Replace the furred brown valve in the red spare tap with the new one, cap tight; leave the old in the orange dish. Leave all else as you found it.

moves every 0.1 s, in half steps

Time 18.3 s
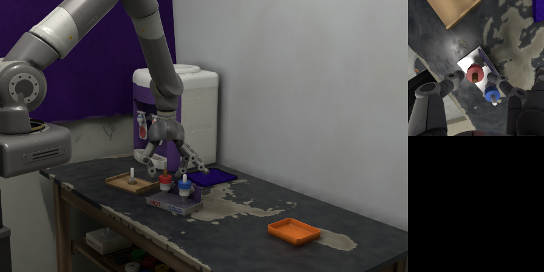C513 R473628666500600500597500523051t500462676i530625657m500536678r470623659e446479614

R500510500500528500500e495506512
R500506500500518500500e496502507
hold
hold
hold
Rt500508500m500492500r500502498
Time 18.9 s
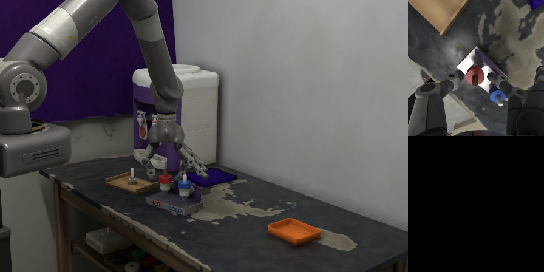C513 R473630666500600500600500506050t500462676i530625657m500536678r470623659e445480616

R499498501500498500500t500503500m500496500
R499498501500496500500t500512497i500495504m500482495r500499500
R499500501t500505500i500501500m500495500r500502498
R500500500500496500500t500501500m500502501
R500500500500494500500t500510497i500499501m500485496r500503497
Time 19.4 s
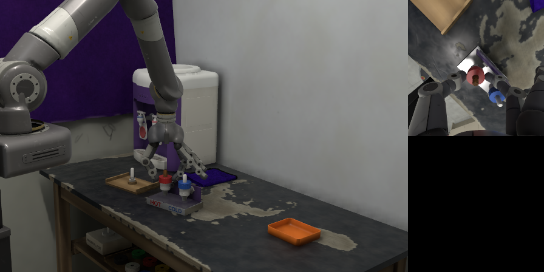C513 R473630666500600500600500509038t500468676i530624657m500529678r470620661e445480616

R500500500500486500500t500521493i500493506m500467487r500499500
R500500500500474500500t500529489m500457479r500495504
R500500500500458500500i500492506r500494504
R499498499500440500500t500530488i500492506m500458479r500495503
R499498499500422500500i500492506r500497502
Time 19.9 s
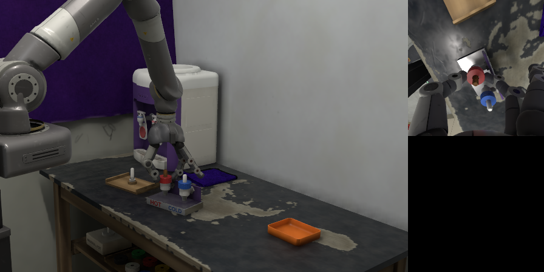C513 R473630666500600500588500548033t500470675i530613666m500526677r470607671e448481614

R500498500500406500500i500492505
R500498500500400500500t500529489i500492505m500457479r500502498e531510472
R500498500500400500500i500492505
R500498500500400500500i500492505r500503498
R500498500500402500500i500493504
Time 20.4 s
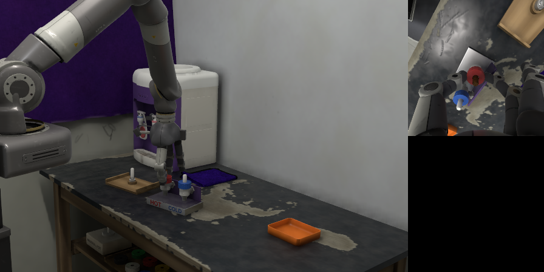C513 R473630666500600500511500599033t500470675i530602673m500526677r470603673e455483607

R500496500500402500500
R500496500500400500500
R500496500500400500500
R500496500500402500500i500498501e527516473
R500496500500402500500
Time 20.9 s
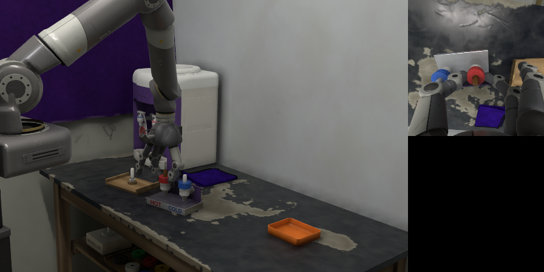C513 R473629666500600500424500565033t500470675i530598675m500527677r470605672e462487601

R500496500500400500500
R500496500500400500500
R500496500500400500500
R500496500500400500500
R500496500500402500500
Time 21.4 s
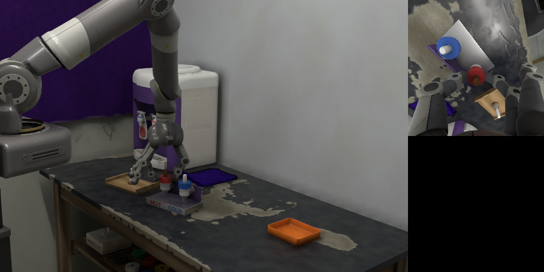C513 R473629666500600500403500474033t500470675i530597676m500527677r470605672e467491596

R500494500500404500500e516514482
R500494500500406500500
R500496500500422500500
R500494500500442500500
R500494500500468500500
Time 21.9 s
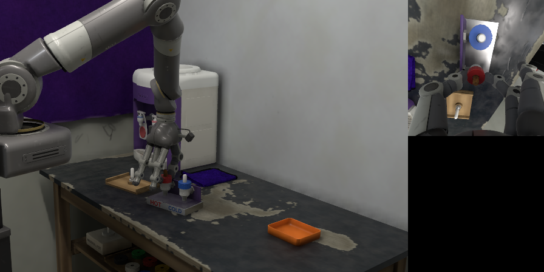C513 R473629666500600500445499416033t500470675i530597676m500527677r470605672e470494593

R500496500501490499500
hold
hold
R500500500500500500500
hold
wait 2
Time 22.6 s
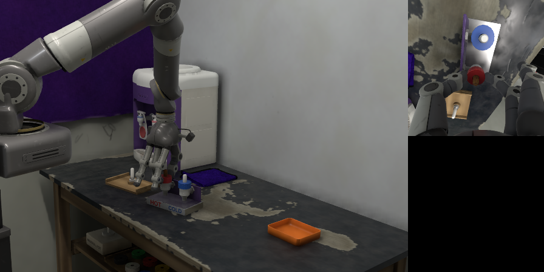C513 R473629666500600500447500415033t500470675i530597676m500527677r470605672e470494593

R500496500500502500500t500519494m500470488r500502499
R500494500t500505499m500492498r500501500
R500494500500504500500t500499500m500501500
R500496500500510500500t500498500m500502500
R500498500500528500500t500497499m500502499
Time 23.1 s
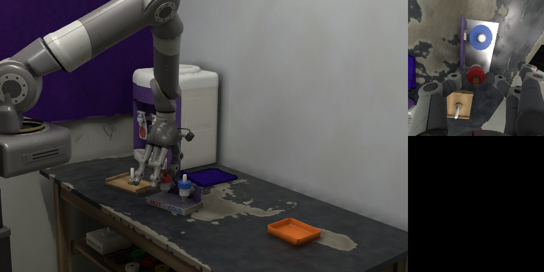C513 R473629666500600500443500418038t500468676i530597676m500530678r470605672e470494593

R499498499500548500500t500496500i500503498m500504500r500503498
R499500499500570500500t500495500i500515491m500505500r500508494e476476521
R500500500500588500500t500497500i500520487r500514490
R499498501500598500500m500502500r500511492
R500500500500600500500t500499500i500514490r500509493
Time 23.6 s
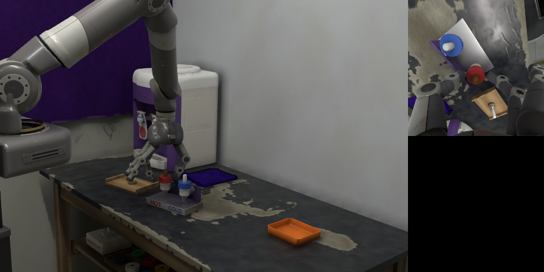C513 R473629666500600500403500476048t500464675i530614665m500535678r470614666e465489598

R500500500500600500500i500509493r500506495
R500498500500602500500i500506495r500508493
R500500500500604500500i500502498r500507494
R500500500500604500500i500505496
R500500500500602500500i500505496
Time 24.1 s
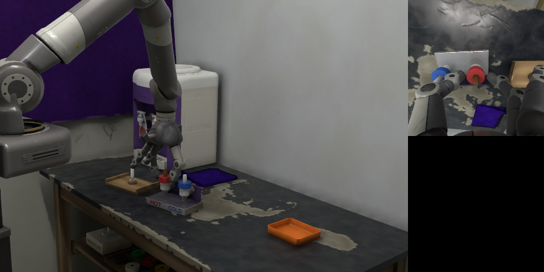C513 R473629666500600500435500576048t500463675i530623659m500535678r470624658e458484604

R500498500500602500500i500503497r500501499
R500498500500604500500r500501499e478490521
R500500500500604500500i500501499
R500500500500602500500i500503497
R500500500500602500500
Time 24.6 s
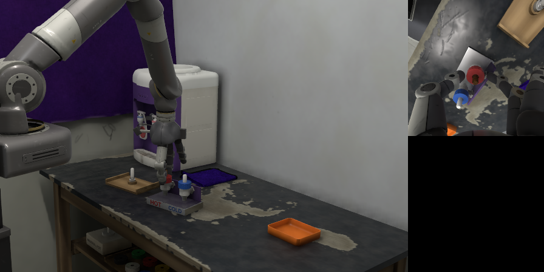C513 R473629667500600500519500598048t500463675i530622659m500535678r470625657e451481610

R499500499500604500500
R500500500500602500500
R500498500500602500500
R500500500500602500500
R500500500500584500500
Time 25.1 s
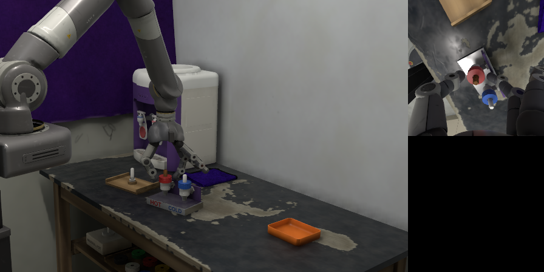C513 R473629666500600500596500528048t500463675i530622659m500535678r470625657e443479618

R500500500500562500500
R501500499500534500500
R500500500500510500500
hold
hold
Rt500502500i500503498m500498500
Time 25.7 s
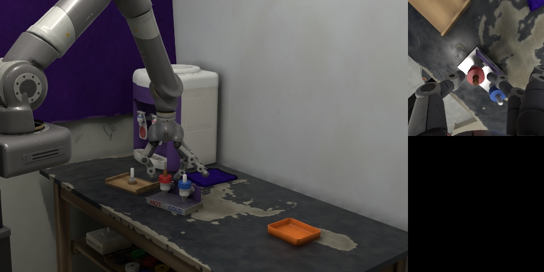C513 R473629667500600500600500506048t500463675i530622659m500535678r470625657e440479620

R500500500500498500500t500510500m500490500
R500500500500494500500t500503500i500502498m500495499r500499501
R500500500500490500500t500512497i500496503m500481494r500494505
R500498500500474500500t500505499i500499500m500492498r500499501
R499498501500452500500t500516495i500495504m500476492r500495504e518500484
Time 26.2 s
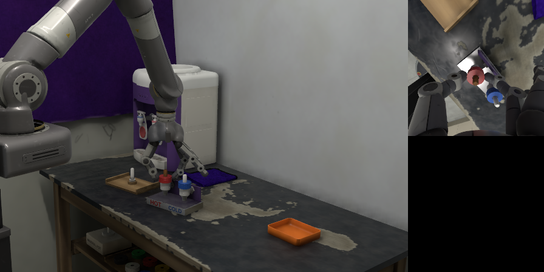C513 R473629667500600500597500522036t500468675i530621659m500528677r470622659e441479619

R499498499500428500500t500526490i500493505m500462483r500492506
R499498499500410500500t500529489i500492506m500458480r500492506
R499498499500402500500t500529489i500492506m500458480r500492506
R500498497500400500500i500492505r500492505
R500498497500402500500i500492505r500492505
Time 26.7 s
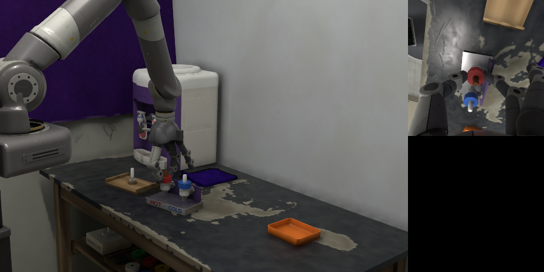C513 R472629667500600500543500590033t500470675i530610667m500527677r470610668e448480613

R501498499500402500500i500492505m500458480r500492505
R501498499500400500500i500493504r500492505
R501498499500400500500i500493504r500492505
R503498500500402500500i500493504r500491504
R503498500500400500500e531516472
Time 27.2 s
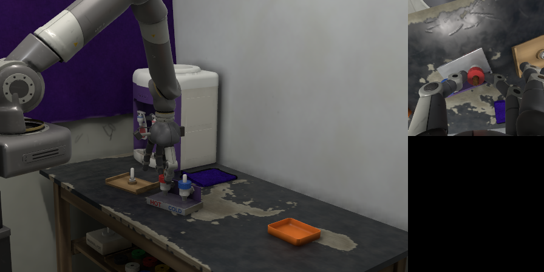C513 R472629666500600500450500587033t500470675i530600673m500527677r470598675e455483606

R503498500500400500500i500494503r500495502
R503498500500402500500
R501498501500402500500
R501498501500400500500
R501498501500400500500
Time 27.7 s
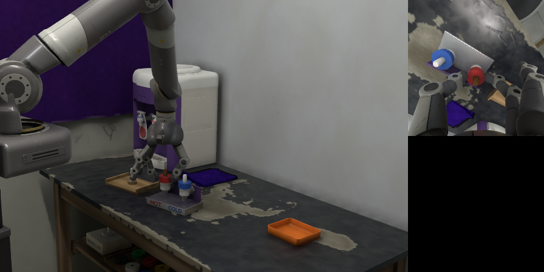C513 R473629666500600500400500508033t500471675i530595676m500527677r470595676e462487599

R500498503500400500500
R500498503500400500500
R500498503501404499500
R499498501501422499500e515512486
R499498501500444500500
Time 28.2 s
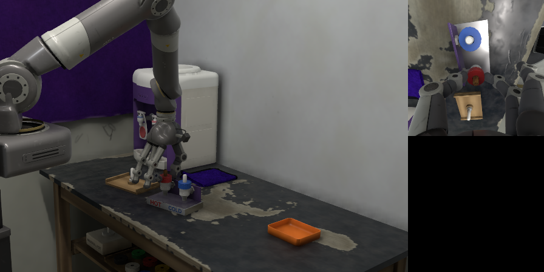C513 R473629666500600500425500433033t500470675i530595676m500527677r470595676e467491595

R497498503500470500500
hold
hold
R500500500500500500500
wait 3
R496498502500502500500t500524491m500463484
